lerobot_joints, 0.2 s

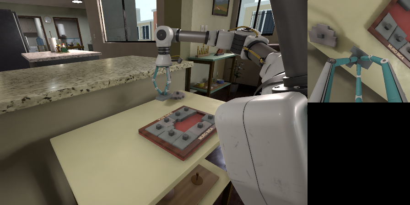R joints 134 45 -102 79 -76 96 106, 696 -232 822, 0 0 -100, -30 95 0, 13, tips 0 -10 199, 11 7 199, -13 7 199. Torso joints 93. Base. Camera 82 280 1104, 75 -53 -39, -59 -80 -4
{"j1.pos": 133.7, "j2.pos": 44.8, "j3.pos": -101.8, "j4.pos": 78.7, "j5.pos": -76.5, "j6.pos": 95.6, "j7.pos": 105.6, "grip.pos": 7, "thumb_x.pos": 0.0, "thumb_y.pos": -10.4, "thumb_z.pos": 198.8, "index_x.pos": 11.4, "index_y.pos": 6.7, "index_z.pos": 199.0, "middle_x.pos": -12.9, "middle_y.pos": 7.4, "middle_z.pos": 199.0, "t1.pos": 92.9, "forward.pos": 0.0, "left.pos": 0.0, "turn_left.pos": 0.0}

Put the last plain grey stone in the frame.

{"j1.pos": 134.1, "j2.pos": 48.1, "j3.pos": -100.9, "j4.pos": 85.3, "j5.pos": -76.4, "j6.pos": 96.1, "j7.pos": 85.6, "grip.pos": 0, "thumb_x.pos": 0.0, "thumb_y.pos": 1.2, "thumb_z.pos": 194.7, "index_x.pos": -5.4, "index_y.pos": -2.4, "index_z.pos": 192.0, "middle_x.pos": 4.0, "middle_y.pos": -1.6, "middle_z.pos": 191.9, "t1.pos": 94.0, "forward.pos": 0.0, "left.pos": -0.1, "turn_left.pos": 0.0}
